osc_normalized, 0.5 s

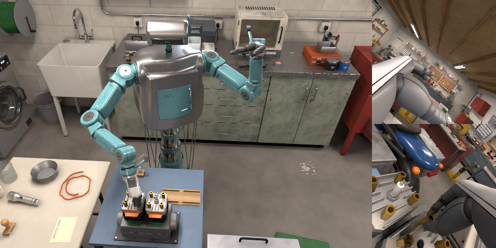R 607 -342 985, 0 0 -100, 100 -8 0, 2, tips 12 34 125, 18 57 126, 6 45 69. L 512 151 1552, 27 -96 5, -92 -28 -27, 96, tips 15 12 123, 21 -106 124, 4 -106 125. Base. Camera 1383 -418 2015, -73 28 -62, 36 93 0

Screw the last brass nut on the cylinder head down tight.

[0.000, 0.000, 0.000, 0.000, 0.000, 0.000, 0.81, -0.012, -0.106, 0.017, -0.016, 0.104, 0.020, 0.000, 0.000, 0.000, 0.000, 0.000, 0.000, 0.000, 0.000, 0.000, -1.00, 0.000, 0.000, 0.000, 0.000, 0.000, 0.000, 0.000, 0.000, 0.000, 0.000, 0.000, 0.000]
